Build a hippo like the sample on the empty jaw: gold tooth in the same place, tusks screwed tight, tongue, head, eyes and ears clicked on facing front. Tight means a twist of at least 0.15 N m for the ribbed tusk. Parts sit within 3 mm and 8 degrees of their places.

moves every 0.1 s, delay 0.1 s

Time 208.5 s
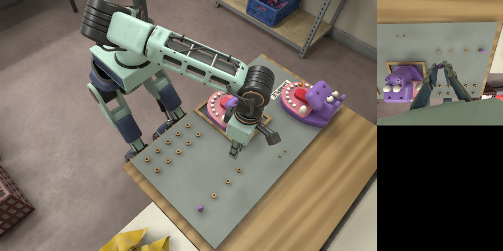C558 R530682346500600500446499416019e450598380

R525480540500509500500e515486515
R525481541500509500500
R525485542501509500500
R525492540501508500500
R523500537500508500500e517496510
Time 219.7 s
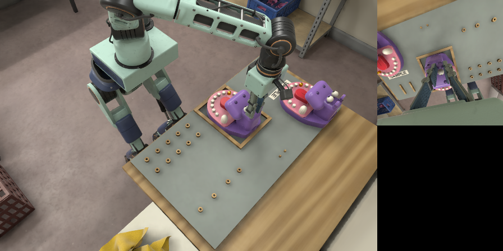C558 R545678375499600501425500434019e461589391

R500504500499500499500
R500502500
hold
hold
R500503500
R500505500
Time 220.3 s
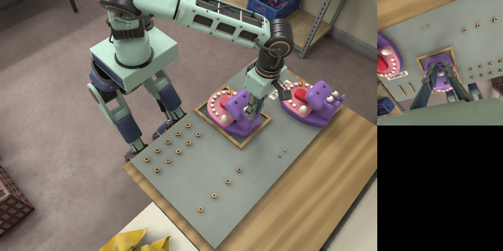C558 R545679375500600500425500434019e460589391

R500507500
R500509500
hold
hold
R500504500
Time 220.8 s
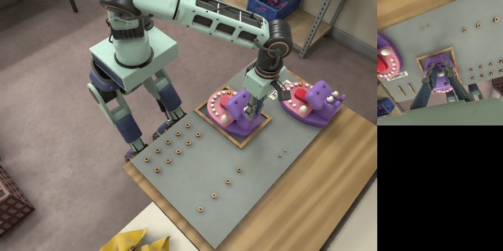C558 R545680375501600499425500434019e461589391

R500500500501500501510
R500499500501500501505
hold
hold
R500498500
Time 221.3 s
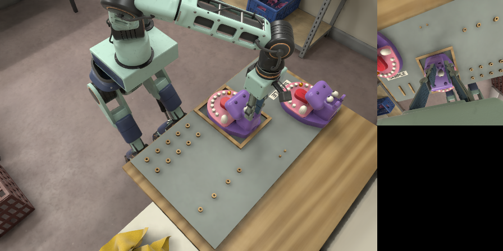C558 R545679375500600500425500434025e461590391

R500492499
R499483500e496497503
R496474506e492492508
R491470513500500500535e488486514
R483476524e482480520
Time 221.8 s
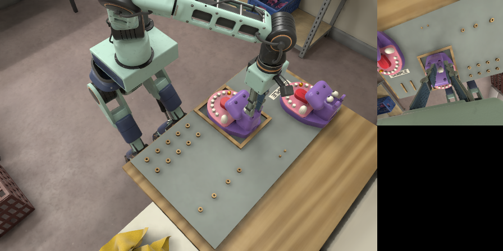C558 R544673376500600500425500434025e459588393

R477485533e477478525
R474489537e475477529
R473490537e476479531
R475491535e477482531
R478492532e480487528
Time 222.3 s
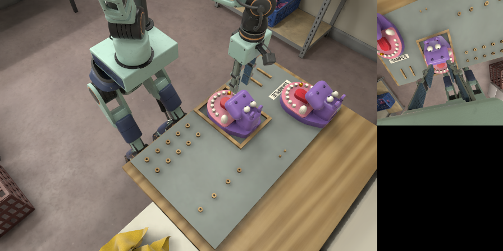C558 R532663393500600499425500434047e447576407

R484494524
R489496515
hold
R499500502
hold
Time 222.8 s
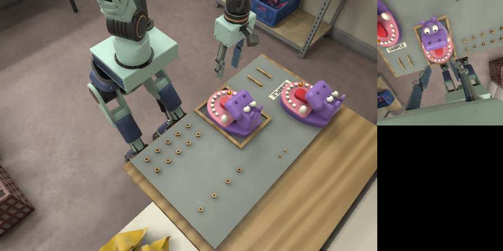C558 R525660404500600500425500434060e440571417

R500500500
hold
hold
hold
hold
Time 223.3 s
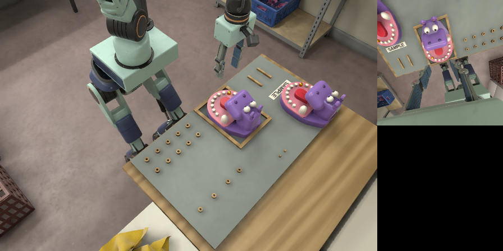C558 R525660404500600500425500434060e440572417

hold
hold
hold
hold
hold
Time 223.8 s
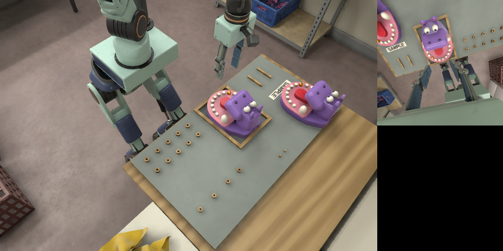C558 R525660404500600500425500434060e440572417

done
